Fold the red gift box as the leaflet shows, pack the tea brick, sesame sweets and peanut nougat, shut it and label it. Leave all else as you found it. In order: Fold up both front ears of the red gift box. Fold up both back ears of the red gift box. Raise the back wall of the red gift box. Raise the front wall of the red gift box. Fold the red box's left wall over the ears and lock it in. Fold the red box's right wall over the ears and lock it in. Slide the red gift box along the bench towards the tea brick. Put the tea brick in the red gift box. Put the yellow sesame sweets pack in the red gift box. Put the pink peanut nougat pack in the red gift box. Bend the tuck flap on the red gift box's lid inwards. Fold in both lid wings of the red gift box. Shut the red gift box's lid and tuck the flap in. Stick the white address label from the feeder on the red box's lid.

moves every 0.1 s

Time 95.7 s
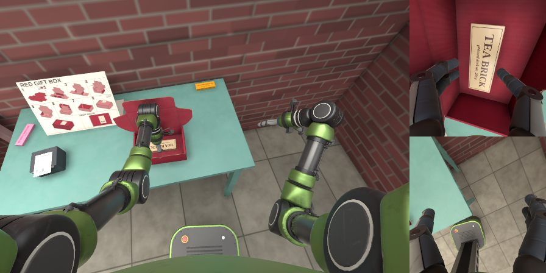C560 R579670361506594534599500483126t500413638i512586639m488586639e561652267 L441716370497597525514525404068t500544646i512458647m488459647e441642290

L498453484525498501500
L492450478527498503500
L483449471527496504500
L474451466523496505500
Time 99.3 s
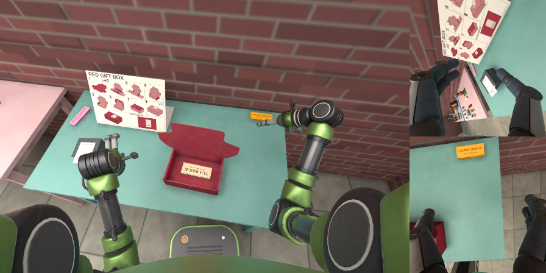C559 R579670362506594534599500483126t500413638i512586639m488586639e561652268 L413667338475553581514585449067t500543646i512458647m488459647e449652224

hold
hold
hold
hold
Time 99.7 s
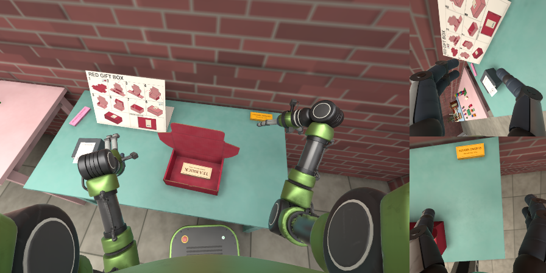C559 R579670362506594534599500483126t500413638i512586639m488586639e561652268 L413667338475553581514585449067t500543646i512458647m488459647e449652225

hold
hold
R500502499 L500502499
R500507498e500508500 L500508498e500508500
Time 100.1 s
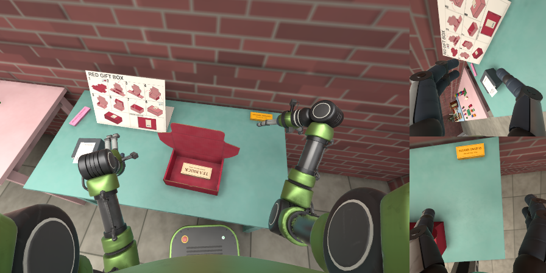C559 R579671362506594534599500483126t500413638i512586639m488586639e561652268 L413667338475553581514585449067t500543646i512458647m488459647e449652224

R500515498e500517500 L500515498e500517500
R500523498e500524500 L500523498e500524501
R499529499e499526499 L499529499e500526499
R499530500e499526499 L499531500e500526499
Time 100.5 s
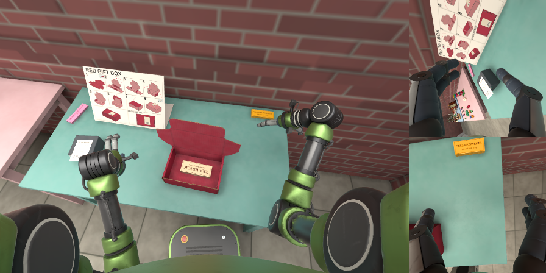C559 R579671362506594534599500483126t500413638i512586639m488586639e561651268 L413668338475553581514585449067t500543646i512458647m488459647e449651224

R499528500e500526499 L500529499e500526499
R500527499e500526500 L500527499e500526500
R500526499e500526500 L500526499e500526500
R500525499e500526500 L500526499e500526500
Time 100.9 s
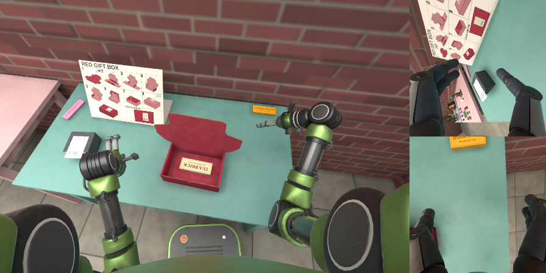C559 R579672362506594534599500483126t500413638i512586639m488586639e561651267 L413669338475553581514585449067t500543646i512458647m488459647e449651224

R500524499e500526501 L500525499e500526501
R500524499e500526501 L500525499e500526501
R500524499e500526500 L499524499e500526501
R500524499e500525500 L499524499e500526501
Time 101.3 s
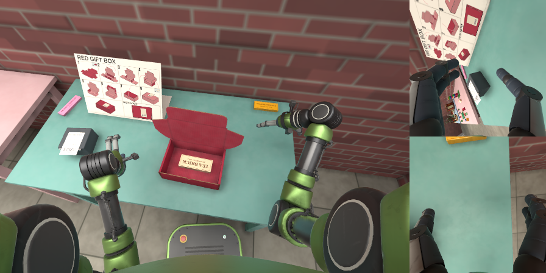C559 R579672362506594534599500483126t500413638i512586639m488586639e561651267 L413668338475553581514585449067t500543646i512458647m488459647e449651224

R500524499e500525500 L500524499e500526501
R500521499e501525502 L500521499e499526501
R500515499e501522503 L500516499e499524503
hold
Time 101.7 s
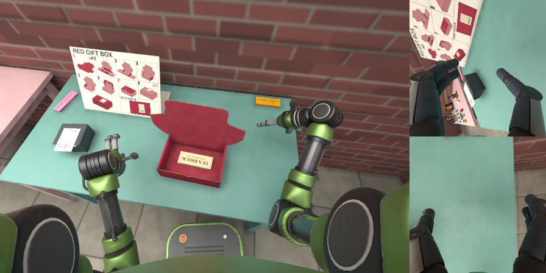C559 R579670362506594534599500483126t500413638i512586639m488586639e561651268 L413667338475553581514585449067t500543646i512458647m488459647e449651224

hold
hold
hold
R500502502t500502501i500499501
R501506520t500503502
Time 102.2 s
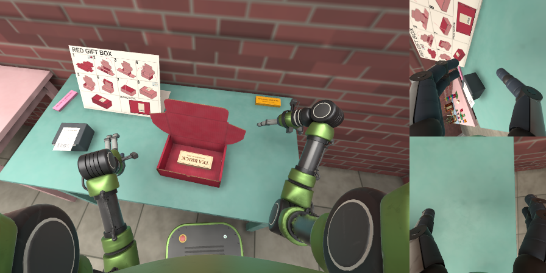C559 R579670362506594534599500483126t500413638i512586639m488586639e561652268 L413667338475553581514585449067t500543646i512458647m488459647e449652225

R502510541499499500500t500506503i500496502m500497502
R503512556t500501501i500498501m500499500
R503513561499499500500i500499500m500498501
R503514561499499500500t500498499
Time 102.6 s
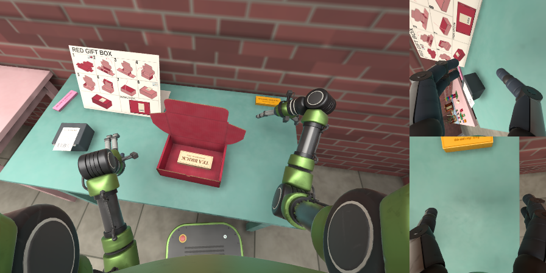C559 R580674379505594532599500484126t500416640i512583641m488584640e565648281 L413667338475553581514585449067t500543646i512458647m488459647e449652225

R503513561m500500501
R503513561500499500500
R503513561500499500500
R504514561
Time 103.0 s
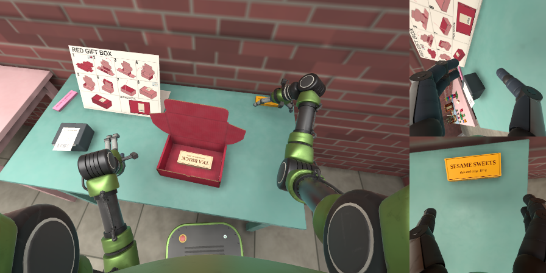C559 R582679400505595531599500485126t500415640i512584640m488584641e569638299 L413667338475553581514585449067t500543646i512458647m488459647e449652224

R504513558500499500500
R502508540
R501503520
hold
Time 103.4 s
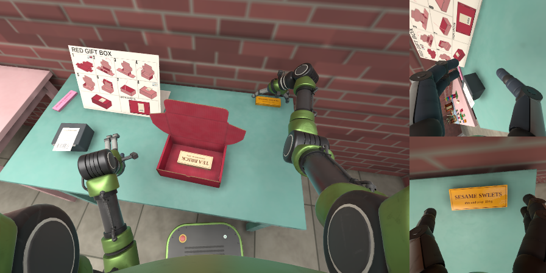C560 R583683415504595530599500486126t500415640i512584640m488584641e573625313 L413667337475553581514585449067t500543646i512458647m488459647e449652224

hold
hold
hold
hold
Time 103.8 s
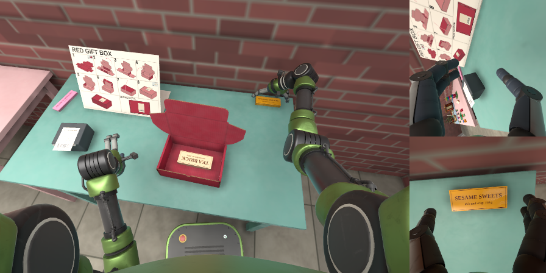C559 R583683416504595531599500486126t500415640i512584640m488584641e573625314 L413667338475553581514585449067t500543646i512458647m488459647e449652224

R500505501500501500500t500501500i500501499m500498501
R501511502t500506503i500497501m500494503
R501516503500501500500t500502502i500499502m500497502
R501516504500501500500t500501501i500498502
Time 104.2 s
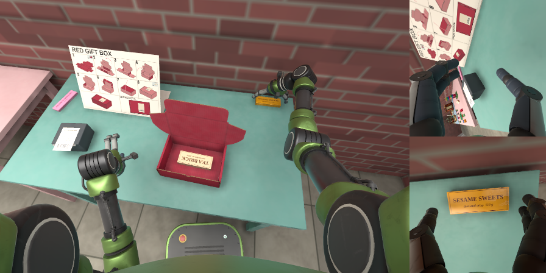C559 R583687417505595531599500485126t500419642i512582641m488581643e573624315 L413667338475553581514585449067t500543646i512458647m488459647e449652224

R501511502
Ri500498501
hold
hold
hold
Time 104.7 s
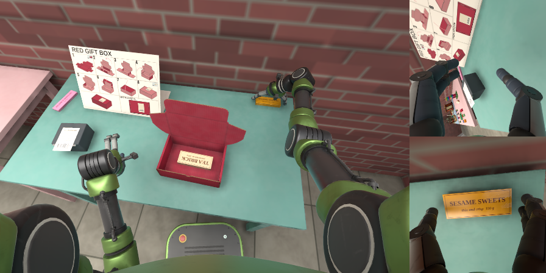C560 R583690418505595530599500484126t500418641i512581642m488581643e573622316 L413667337475553581514585449067t500543646i512458647m488459647e449652224

R499499499
hold
R498498500
hold
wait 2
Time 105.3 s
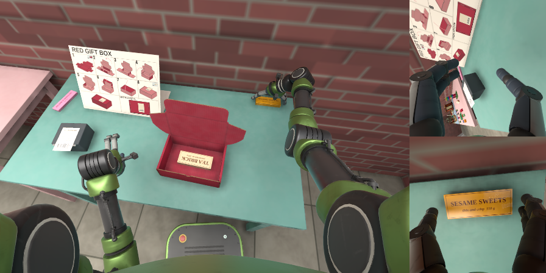C559 R583689418505595530599500484126t500418641i512581642m488581643e573622316 L413667338475553581514585449067t500543646i512458647m488459647e449652224

R499507500500501500500
R499513501t500504502i500496502m500495503
R499513501t500505503i500496503m500494504
R499506501i500496503m500494504
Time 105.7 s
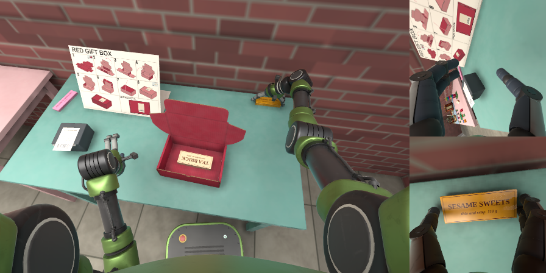C560 R583693419505595530599500484126t500421643i512579644m488578645e573620318 L413667337475553581514585449067t500543646i512458647m488459647e449652224

Rt500503502i500496502m500493502
Rt500504502i500493502m500495501
Rt500505502i500493502m500497501
Rt500505501i500496501m500501500
Rt500501501i500497501m500495502
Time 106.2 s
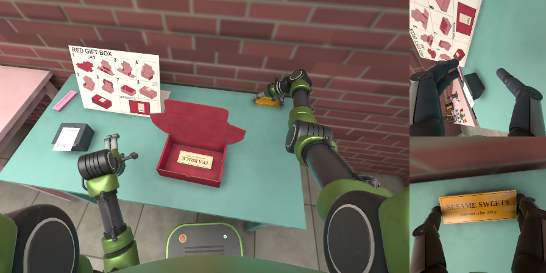C559 R583693419505595530599500484126t500426645i512573646m488576646e573620318 L413667338475553581514585449067t500543646i512458647m488459647e449652224

Rt500505502i500493502m500490503
Rt500509504i500489503m500486504
Rt500512504i500489503
Rm500488503
hold
Ri500489503
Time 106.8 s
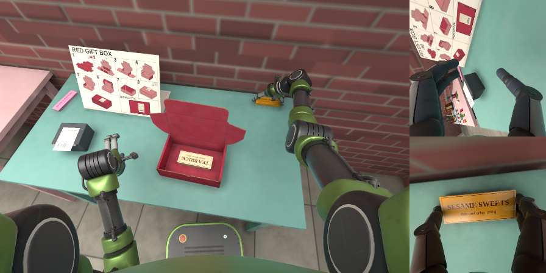C559 R583693419506595530599499484126t500427646i512571647m488572646e573620319 L413667338475553581514585449067t500543646i512458647m488459647e449652224

hold
hold
R499490494
R498480487
R497474471
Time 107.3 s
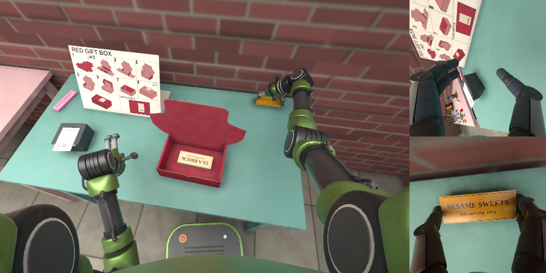C560 R583690416505595530599500484126t500427646i512571647m488571646e573623315 L412667337475553581514585449067t500543646i512458647m488459647e449652224

R495474455500501500500
R494478444
R494480441
R493482440500501500500
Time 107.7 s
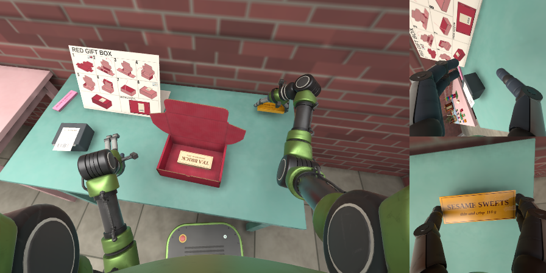C559 R581683401506595530598500483126t500427646i512571647m488571646e569638299 L413667338475553581514585449067t500543646i512458647m488459647e449652224

R491484439499501499500
R489485437
R488486434498501499500
R487487433498501499500
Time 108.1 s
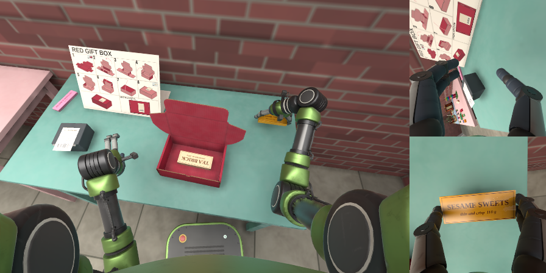C559 R577677377507595530598499481126t500427646i512571647m488571646e564648281 L413667338475553581514585449067t500543646i512458647m488459647e449652224

R487488433498501498500
R486488434498501498500
R486489435498501498500
R485489437498501498500
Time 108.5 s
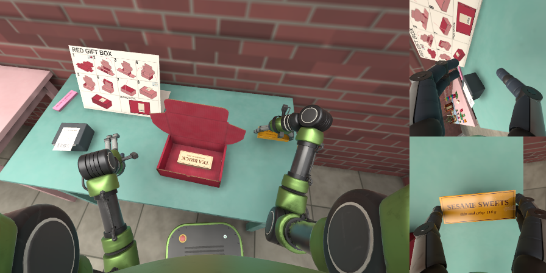C559 R572673354510596528598496480126t500427646i512571647m488571646e558653263 L413667338475553581514585449067t500543646i512458647m488459647e449652224

R484490439
R481491443498501499500
R478491448498501499500
R474492455
